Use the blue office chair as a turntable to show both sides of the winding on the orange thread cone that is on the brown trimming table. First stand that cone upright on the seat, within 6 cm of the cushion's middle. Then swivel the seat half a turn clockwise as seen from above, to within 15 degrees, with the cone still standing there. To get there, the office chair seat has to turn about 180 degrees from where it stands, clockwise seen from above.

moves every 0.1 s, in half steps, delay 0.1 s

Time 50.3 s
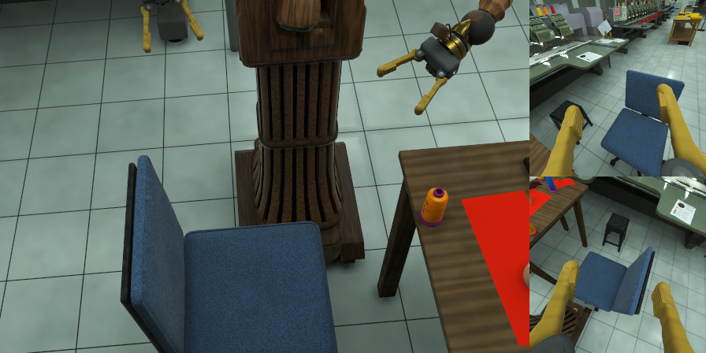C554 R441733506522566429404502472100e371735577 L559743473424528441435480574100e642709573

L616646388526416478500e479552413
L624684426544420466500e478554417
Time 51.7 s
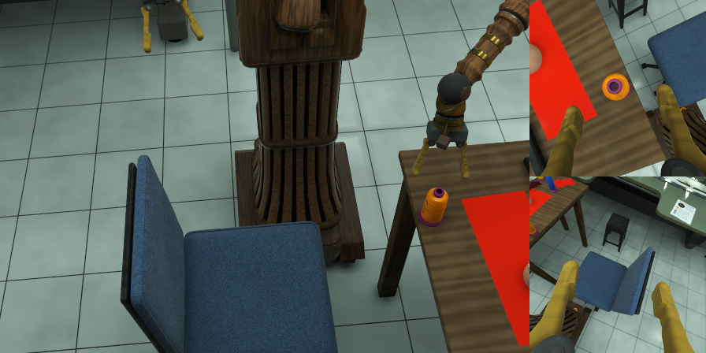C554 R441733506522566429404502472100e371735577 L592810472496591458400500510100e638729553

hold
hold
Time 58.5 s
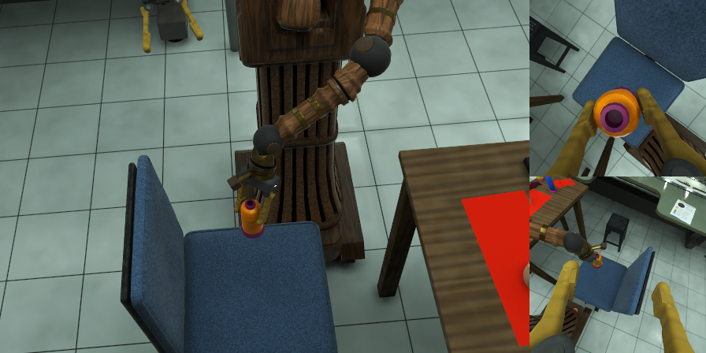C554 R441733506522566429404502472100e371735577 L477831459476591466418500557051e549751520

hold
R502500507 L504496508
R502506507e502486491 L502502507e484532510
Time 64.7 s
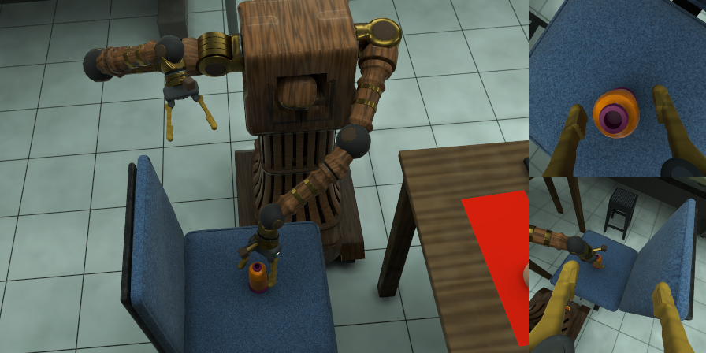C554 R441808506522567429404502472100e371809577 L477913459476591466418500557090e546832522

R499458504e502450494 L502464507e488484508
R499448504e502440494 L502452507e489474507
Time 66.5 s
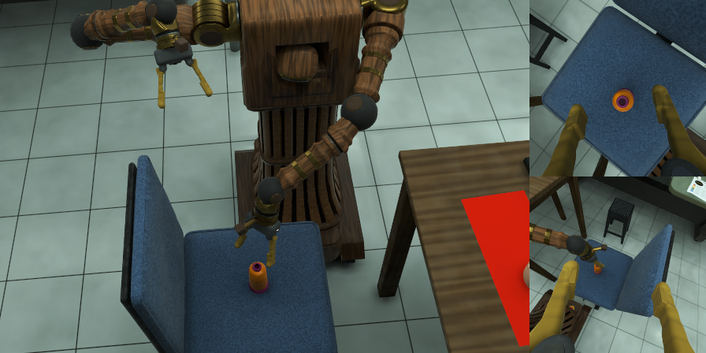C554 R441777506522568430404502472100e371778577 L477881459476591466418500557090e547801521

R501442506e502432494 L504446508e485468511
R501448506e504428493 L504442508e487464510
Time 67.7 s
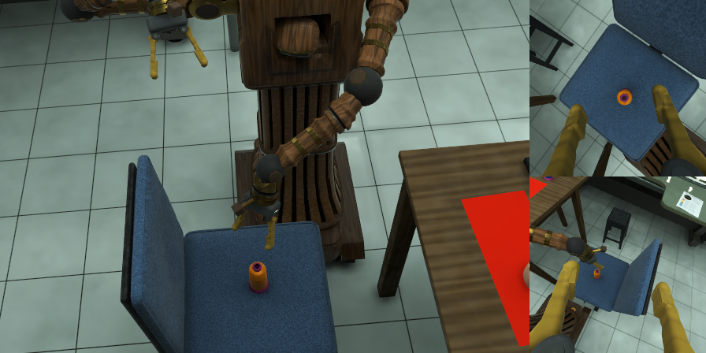C554 R441752506522566429404502472100e371755577 L477857459476591466418500557090e547777521

R501452506e501432493 L501450508e480470515
R501464506e501442493 L504460508e479480513
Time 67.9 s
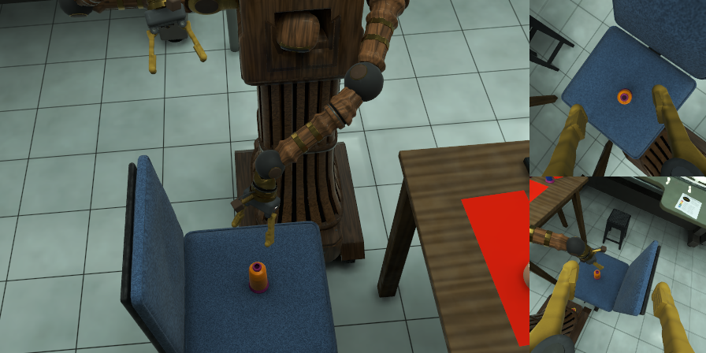C554 R441748506522566429404502472100e371751577 L477853459476591466418500557090e547773521

R499476504 L504474508
hold
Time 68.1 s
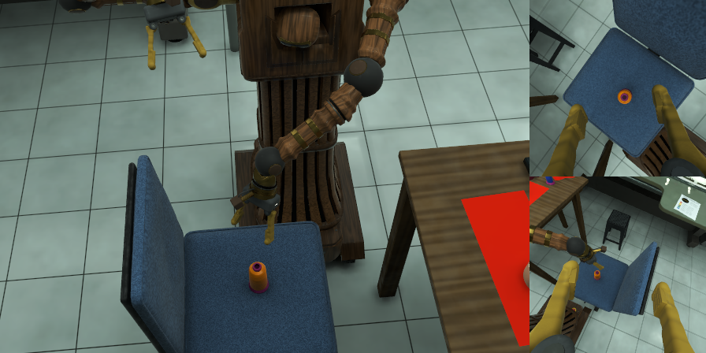C554 R441745506522566429404502472100e371747577 L477851459476591466418500557090e547770521

hold
hold
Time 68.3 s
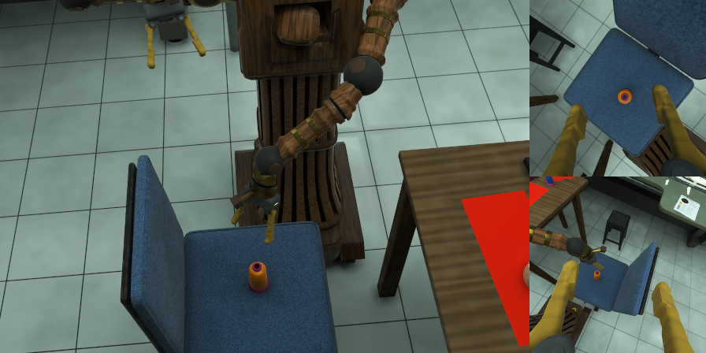C554 R441745506522566429404502472100e371746577 L477850459476591466418500557090e547769522

hold
R502498504501500498500
R507508504511502493500
R517526501526506485500
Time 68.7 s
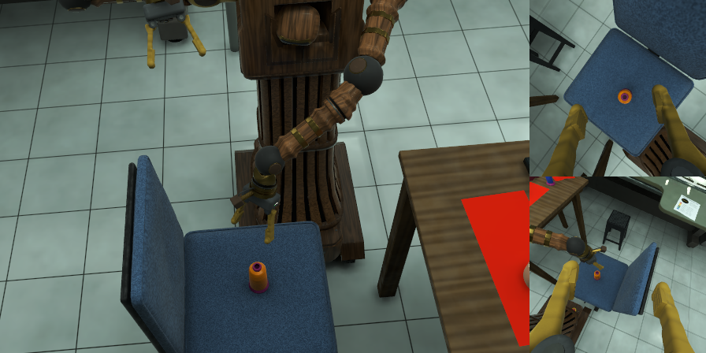C554 R441744506522566429404502472100e371746577 L477850459476591466418500557090e547769521

R527548499549512473500
R535570498570524462500
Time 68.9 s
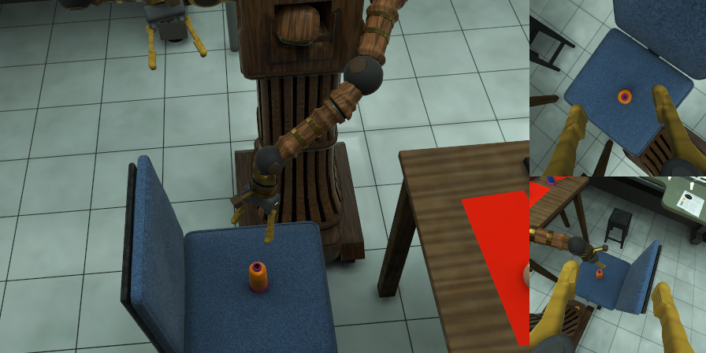C554 R442746506523569432404506473100e371745577 L477850459476591466418500557090e547769521

R543590499592538451500e524406449
R543604499611560447500e532390439
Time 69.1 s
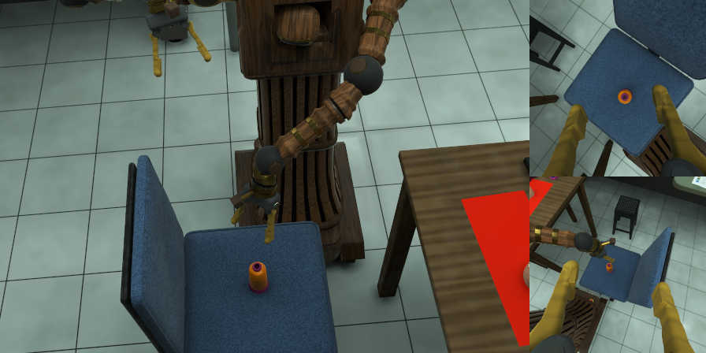C554 R445751505527577442404518479100e371741575 L477850459476591466418500557090e547769521

R539612493625584445500e544384425
R528616484634612450500e560378412
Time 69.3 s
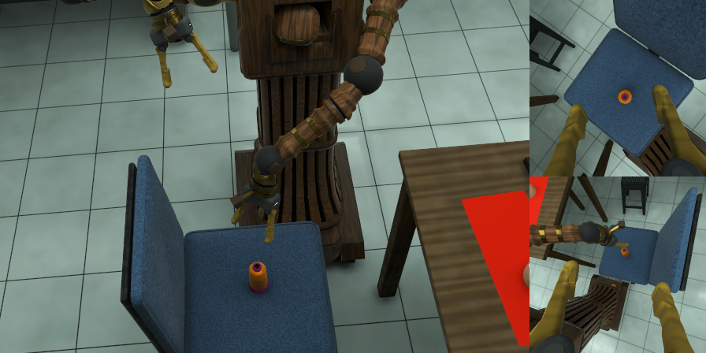C554 R449759505533586462406535498100e373735572 L477850459476591466418500557090e547768521

R514620465637638460500e574380398
R491622441632660472500e590386385
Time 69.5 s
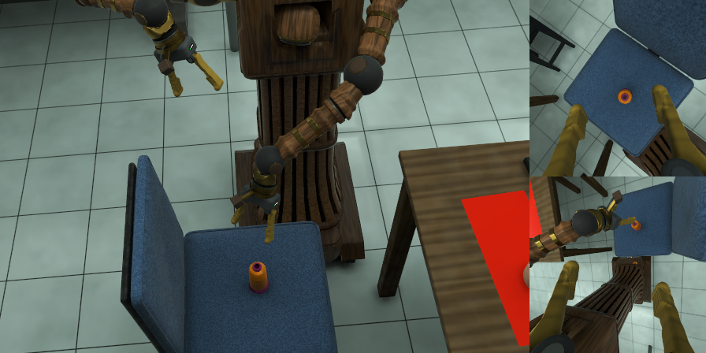C554 R452768504539591485416541536100e375728567 L477850459476591466418500557090e547768522

R462624414622678487500e606398375
R427626391604688503500e617418368
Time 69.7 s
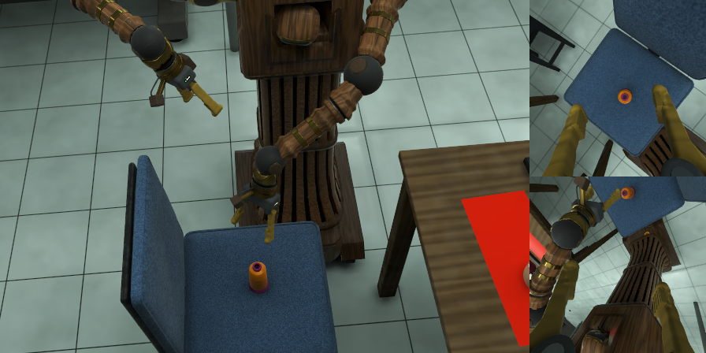C554 R452778500545589504442526577100e380719561 L477850459476591466418500557090e547768521

R394620371585692516500e626438366 L502494510
R366606361564686527500e629460368
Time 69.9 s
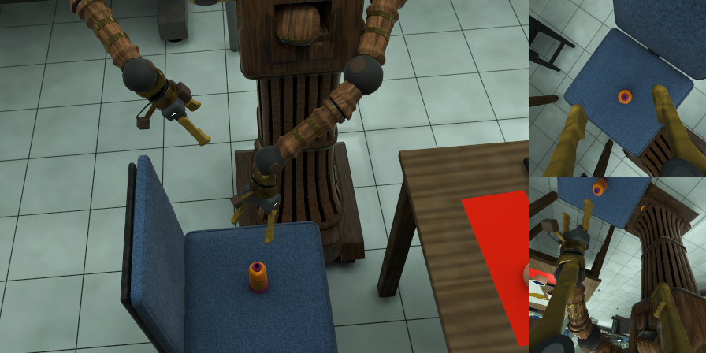C554 R449788492549586510486496599100e388711553 L477850459476591466418500557090e547768522

R347582358540676533500e629480375
R340554361522658536500e624498384
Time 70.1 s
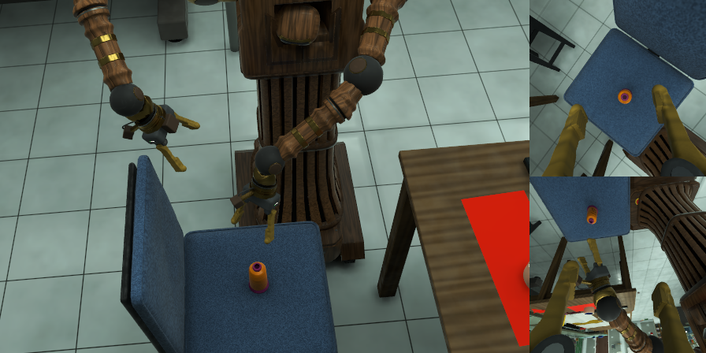C554 R440797482547588505537475590100e396706545 L477850459476591466418500557090e547768522

R348524370505636535500e614508400
R370500385492612532500e600516414
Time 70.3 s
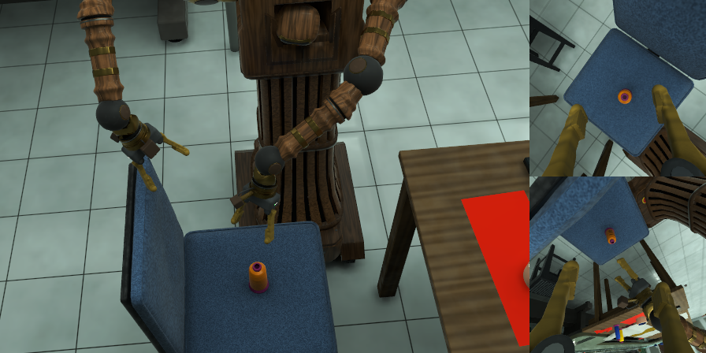C554 R427803471538592494574473562100e405704538 L477850459476591466418500557090e547768522

R397484405486586527500e585522428
R426478429486562520500e567526441
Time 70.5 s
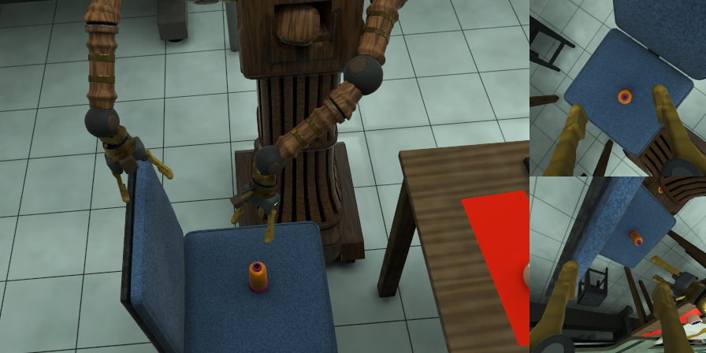C554 R416804461526595484592480534100e412703533 L477850459476591466418500557090e546768522

R454480455490538512500
hold
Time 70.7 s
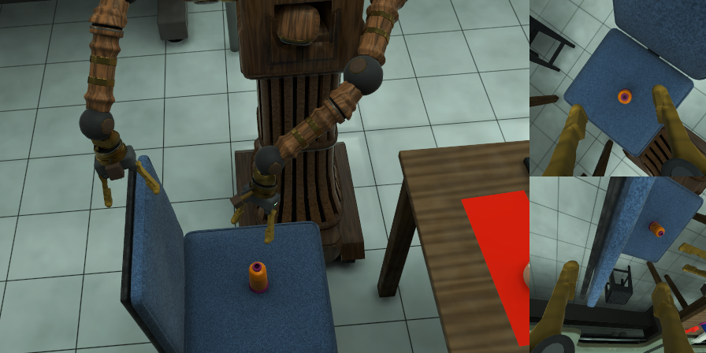C554 R409803454516596477598487516100e417703530 L477850459476591466418500557090e546768522

hold
R497496500496502502500
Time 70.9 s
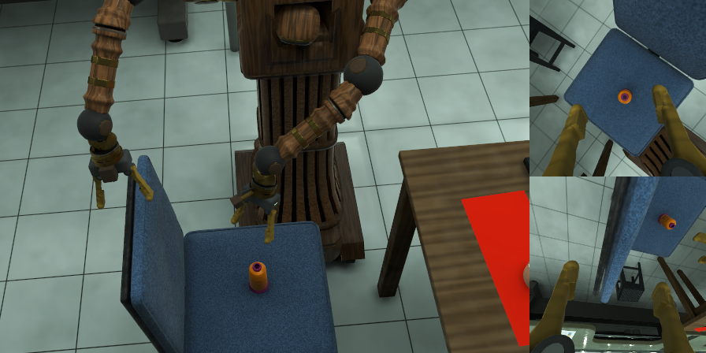C554 R407802451512596474599490509100e419703528 L477850459476591466418500557090e546768522

hold
hold
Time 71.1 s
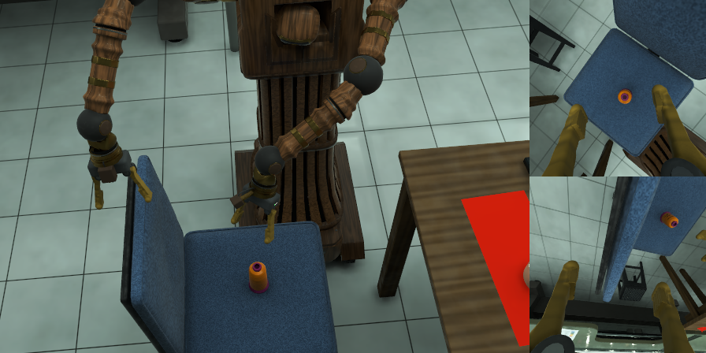C554 R406802451512596473599490508100e419703528 L477850459476591466418500557090e546768522

hold
R502512504
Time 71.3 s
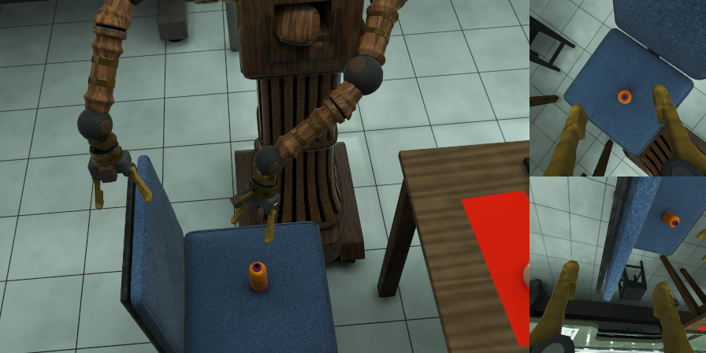C554 R406802451511595472599490508100e419703529 L477850459476591466418500557090e546768522

R503530503
R506564499
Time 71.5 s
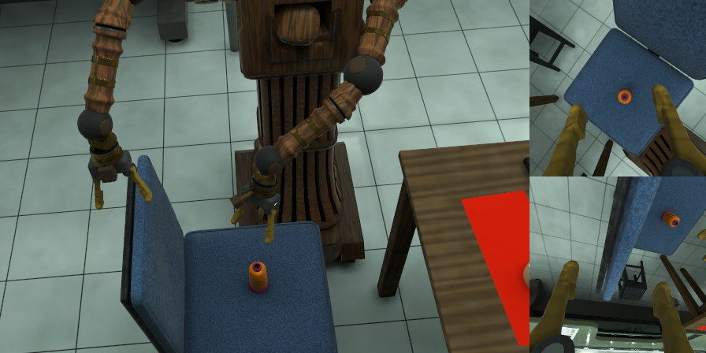C554 R406802451511595472599490508100e419703528 L477850459476591466418500557090e546768522

R507588498
R509606502
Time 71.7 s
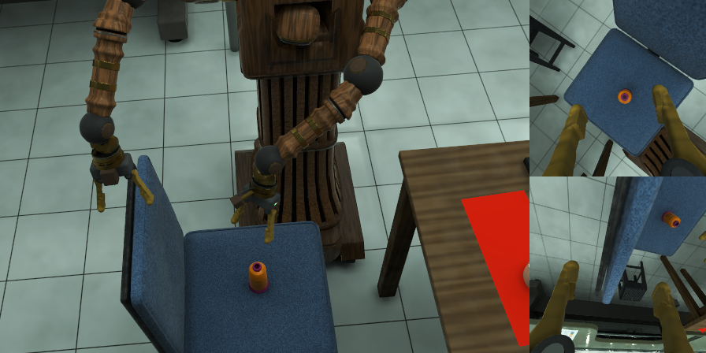C554 R407806451511595472599490508100e419705527 L477850459476591466418500557090e546768522

R509608505
R508598506
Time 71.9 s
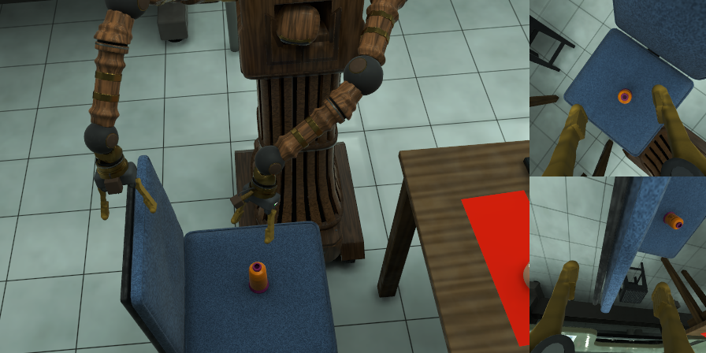C554 R408814450512595473599490508100e418710524 L477850459476591466418500557090e547768522

R508582506
R505560507
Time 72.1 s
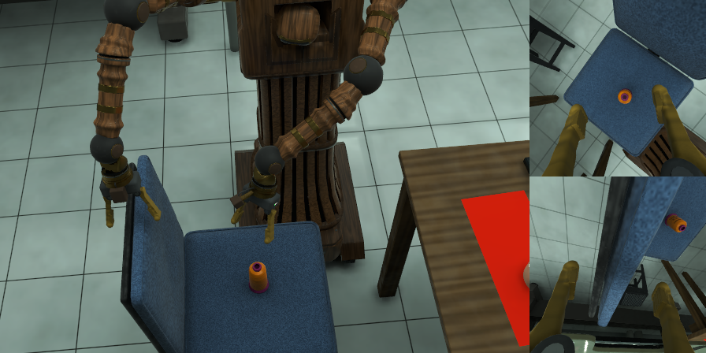C554 R408823450511595473599490508100e417716522 L477850459476591466418500557090e547768522

R503540505
R502520504
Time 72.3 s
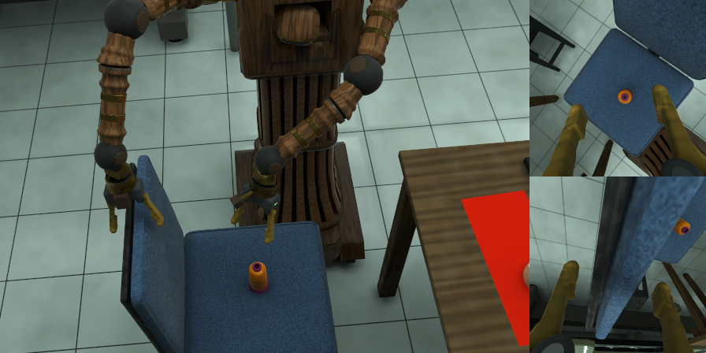C554 R409828450512595473599490508100e416720520 L477850459476591466418500557090e547768522

hold
hold
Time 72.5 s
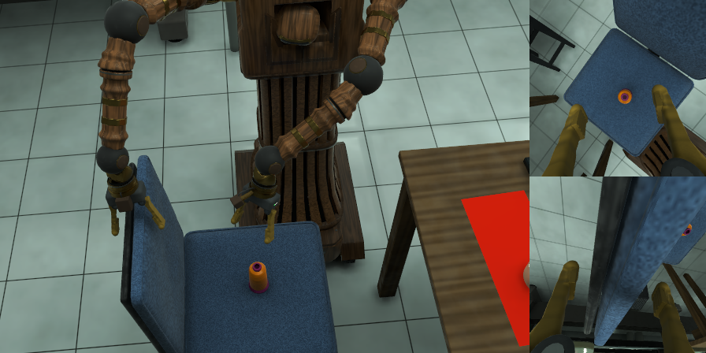C554 R409831450511595472599490508100e416721519 L477850459476591466418500557090e547768522

R498498506500500500469
hold
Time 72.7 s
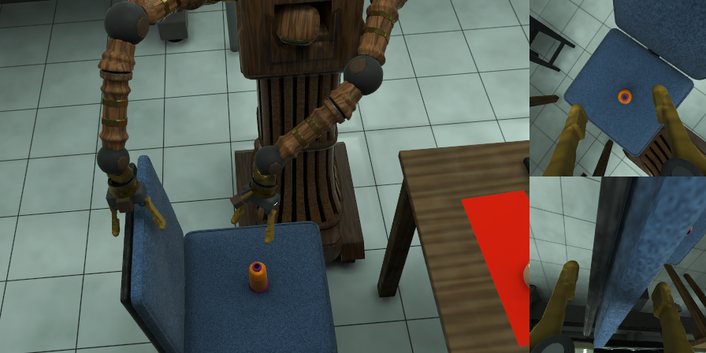C554 R409831450511595472599490508100e416722519 L477850459476591466418500557090e546768522

hold
R499498504
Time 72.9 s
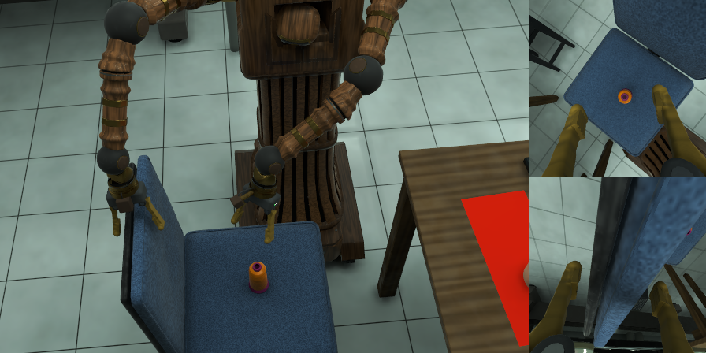C554 R409831450512595472599490508087e416722519 L477850459476591466418500557090e546768522

hold
hold
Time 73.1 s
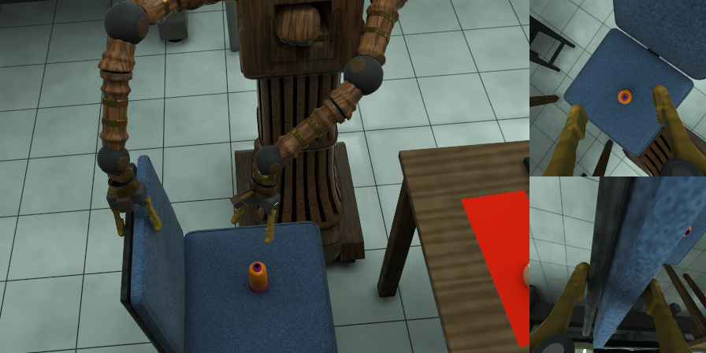C554 R410831450512595472599490508074e416722519 L477850459476591466418500557090e546768522

R496498505499500502493
R496498505499500502504
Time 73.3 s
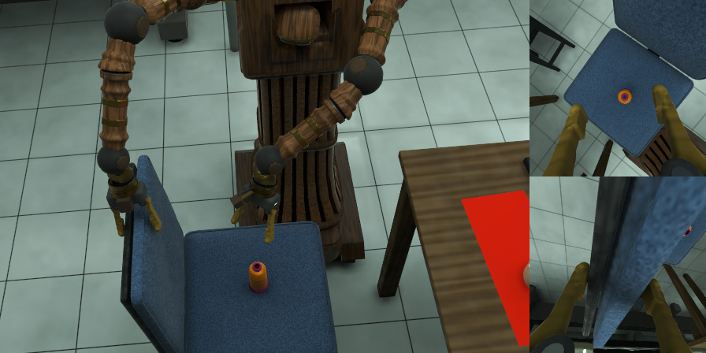C554 R410831450512595472599490508074e416722519 L477850459476591466418500557090e546768522

hold
hold
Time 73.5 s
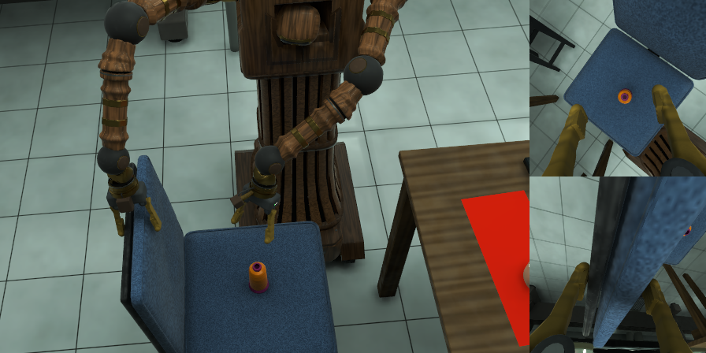C554 R410831450512595472599490508074e416722519 L477850459476591466418500557090e546768522

hold
hold
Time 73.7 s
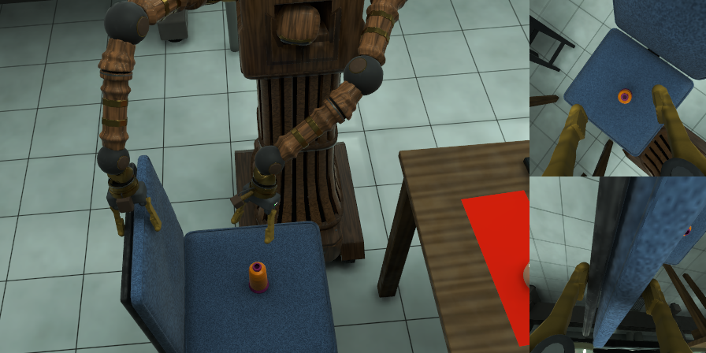C554 R410831450512595472599490508074e416722519 L477850459476591466418500557090e546768522

R497498513499504502500 L514484511
R498498524499510502500 L529472516499498502500
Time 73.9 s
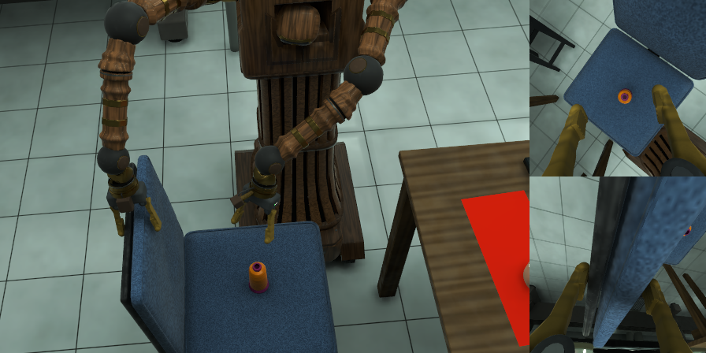C554 R410831450512595472599490508074e416722519 L477850459476591466418500557090e546768522

R498498543499518502500 L555450525500494500500
R499498561499526502500 L577432532500490500500
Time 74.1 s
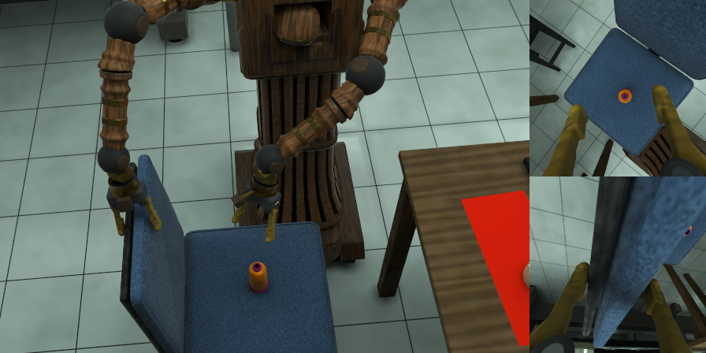C554 R409831451511595472599490507074e416721520 L478849459476591466418500557090e549767520

R502498582499536502500 L597416536501486498500
R507498599500542500500 L608408539501484498500
